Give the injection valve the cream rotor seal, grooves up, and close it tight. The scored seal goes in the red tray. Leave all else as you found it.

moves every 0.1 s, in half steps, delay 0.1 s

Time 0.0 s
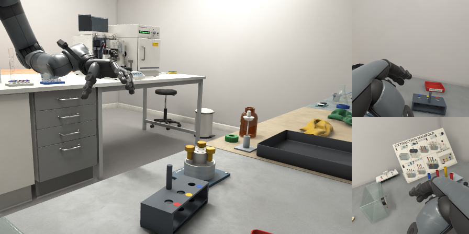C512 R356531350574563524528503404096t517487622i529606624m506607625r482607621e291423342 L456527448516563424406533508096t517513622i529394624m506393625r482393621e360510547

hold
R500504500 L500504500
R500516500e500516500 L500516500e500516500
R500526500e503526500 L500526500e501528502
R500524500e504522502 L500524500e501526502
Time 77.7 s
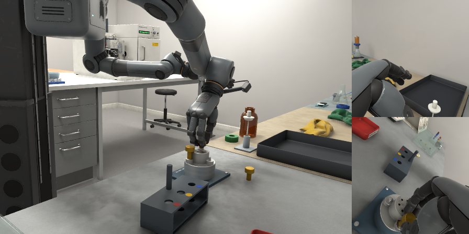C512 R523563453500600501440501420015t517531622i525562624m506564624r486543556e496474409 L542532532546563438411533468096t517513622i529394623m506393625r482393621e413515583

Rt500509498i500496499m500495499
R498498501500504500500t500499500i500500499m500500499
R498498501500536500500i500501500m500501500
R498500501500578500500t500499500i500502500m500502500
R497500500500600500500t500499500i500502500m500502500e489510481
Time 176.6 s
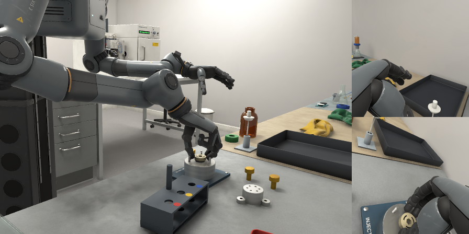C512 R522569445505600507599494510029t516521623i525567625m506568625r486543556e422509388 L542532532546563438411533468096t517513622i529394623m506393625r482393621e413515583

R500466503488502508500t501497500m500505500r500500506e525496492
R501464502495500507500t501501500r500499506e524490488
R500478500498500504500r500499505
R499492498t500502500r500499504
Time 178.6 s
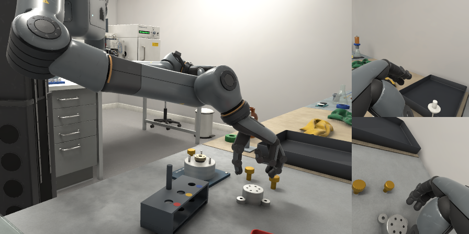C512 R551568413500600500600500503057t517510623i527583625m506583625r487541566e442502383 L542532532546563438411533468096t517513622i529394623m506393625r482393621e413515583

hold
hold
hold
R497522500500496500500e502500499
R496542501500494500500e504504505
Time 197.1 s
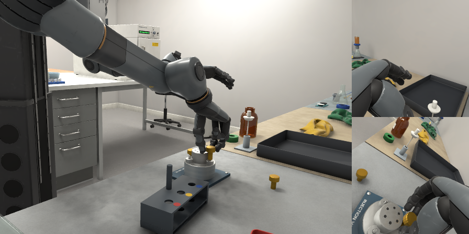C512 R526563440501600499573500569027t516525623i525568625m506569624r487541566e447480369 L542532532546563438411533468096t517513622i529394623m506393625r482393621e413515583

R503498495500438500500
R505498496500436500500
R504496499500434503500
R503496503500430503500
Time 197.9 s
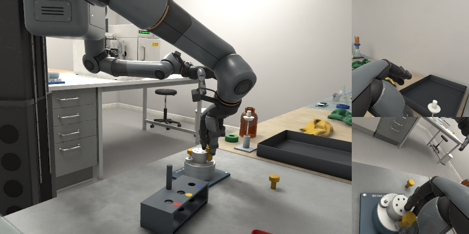C512 R527563439502600501471500596027t516525623i525568625m506569624r487541566e470473377 L542532532546563438411533468096t517513622i529394623m506393625r482393621e413515583

R504498502498388501500
R503498503498388501500e563508570
R503498500497390500500
R503498500497390500500
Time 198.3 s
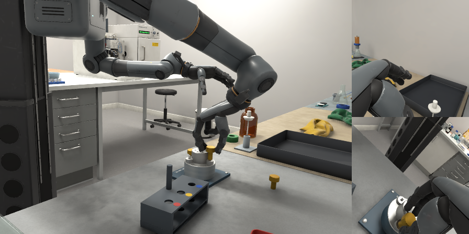C512 R527563440501600502410500543027t516525623i525568625m506569624r487541566e483477391 L542532532546563438411533468096t517513622i529394623m506393625r482393621e413515583

R503498503496388501500
R503498503496388498500e529490536
R503498503496388498500
R503498503497392500500
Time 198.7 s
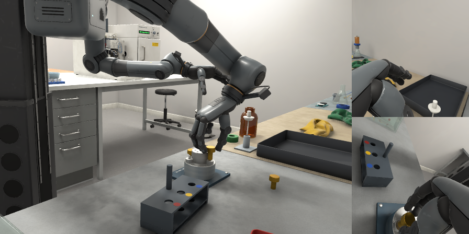C512 R527563440501600502407501462027t516525623i525568625m506569624r487541566e490476400 L542532532546563438411533468096t517513622i529394623m506393625r482393621e413515583

R501498502498428501500
R500498500499472498500
hold
R501500502500500500500
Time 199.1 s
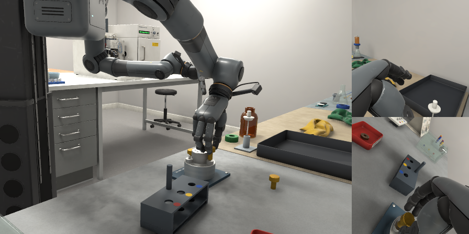C512 R528563440500600501440501420027t516525623i525568625m506569624r487541566e492474401 L542532532546563438411533468096t517513622i529394623m506393625r482393621e414515583

hold
Rt500501500i500498500m500499500
Rt500505500i500495500m500496500
R500500500500502500500
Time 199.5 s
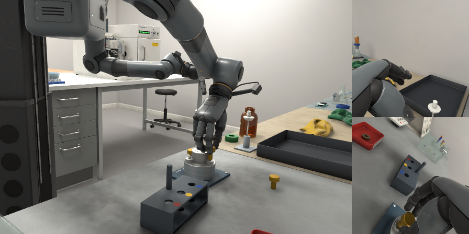C512 R528563440500600501440501420027t516525623i525568625m506569624r487541566e492474401 L542532532546563438411533468096t517513622i529394623m506393625r482393621e414515583

R500500500500504500500m500496500
R500500500500506500500t501509498i500495499m500497499
R499500498500536500500t503526490i499486495m500489495r500500498
R499500498500576500500t506539481i498479491m500482491r500500497
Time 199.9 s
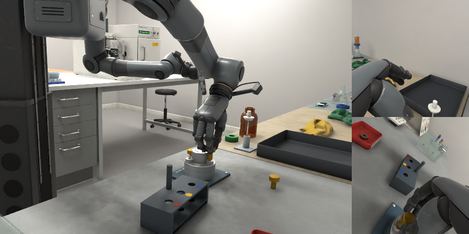C512 R528563440500600501438501421019t516529623i525564625m506565624r487541566e492474401 L542532532546563438411533468096t517513622i529394623m506393625r482393621e414515583

R497500497500600500500t506537482m500484492e489510491
R497498497502608499500t506537482i498479492m500482492r500500497
R496498498502608499500t506534484i498480493m500484493r500500497
R496498498502608499500t505530487i499483494m500486494e471502457
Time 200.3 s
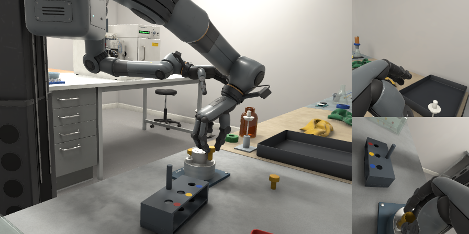C512 R528563440501600500402501478015t515531623i525563624m506564623r487541563e490477399 L542532532546563438411533468096t517513622i529394623m506393625r482393621e413515583

R494500500501610502500t505524491i499487495m500489496r500500497
R496500501501610502500t504517495i499490497m500493498
R496500501502610499500t504512497i499493498m500496499r500501497e444488435
R496500501502608499500t503508498i500495499m500497499
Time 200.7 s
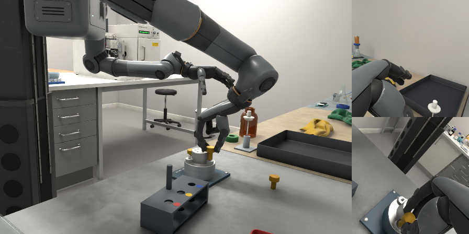C512 R528562440501600500418500558016t515530623i525562624m506563624r487541559e481477389 L542532532546563438411533468096t517513622i529394623m506393625r482393621e414515583

R497500500502608499500t503506499i500496499m500498500r500501498
R497502500502608499500r500501499e435470443
R497502500500596497500t502510498i500495499m500497499
R497502500499578498500t502512497i499493498m500496498
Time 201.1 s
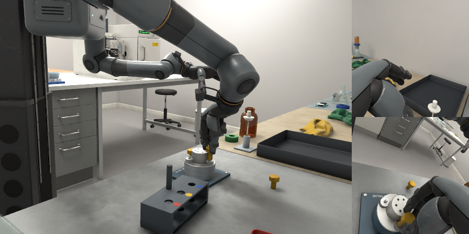C512 R527562440501600500487500599018t517529623i525563625m506564624r487542557e468472375 L542532532546563438411533468096t517513622i529394623m506393625r482393621e413515583

R499502498500568500500t501511497
R500502500502564499500t501509497i499494498e462496480
R498502501500562497500t501508498e443530483
R498500504500562497500t501510497e430564492
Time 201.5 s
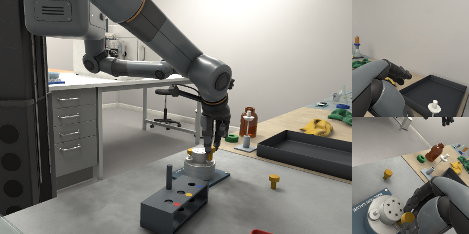C512 R527562440500600500541500591017t517530623i525563625m506564624r486542557e460468370 L542532533546563438411533468096t517513622i529394623m506393625r482393621e413515583

R498500504500564497500t502515496i499491498m500493498
R498500504500578497500t503519494i499490497m500492497
R500500503499592498500t503519494m500491497
R501500502499604498500t503517495i499491497m500493497
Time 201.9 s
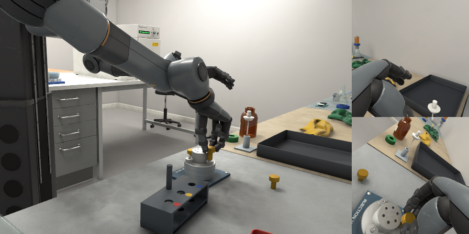C512 R527562440500600500581500559016t516530623i525562625m506564624r486542557e444484370 L542532532546563438411533468096t517513622i529394623m506393625r482393621e414515583

R501500502499608498500t503514496i499492498m500494498
R501500502499610498500t503513496i499493498
R503500500499612498500t502511497m500495498
R502500499497612500500t502510498i500494498m500496499
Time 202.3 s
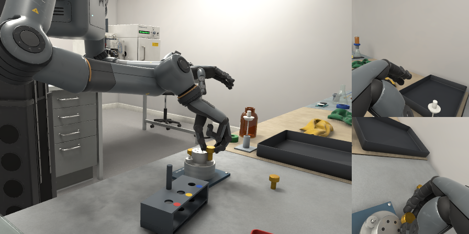C512 R527563440500600501599500483016t517530623i525563625m506564624r486542557e432508387 L542532532546563438411533468096t517513622i529394623m506393625r482393621e414515583

R500500500497610500500e533558617
R500500500497610500500t501510497m500497499
R500500500498608501500t501509498i500495499
R498500501498572501500t501507498m500498499
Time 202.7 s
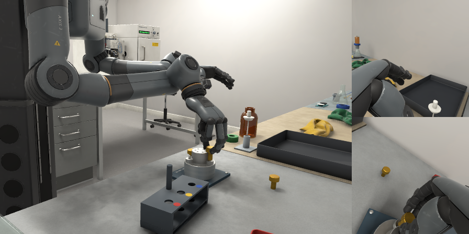C512 R528563440501600501552500415017t517530624i525563625m506564624r486542557e438522413 L542532533546563438411533468096t517513622i529394623m506393625r482393621e413515583

R498498501498528501500t501508498m500497499
hold
Rt500507498
Rt500506498i500495498m500497499
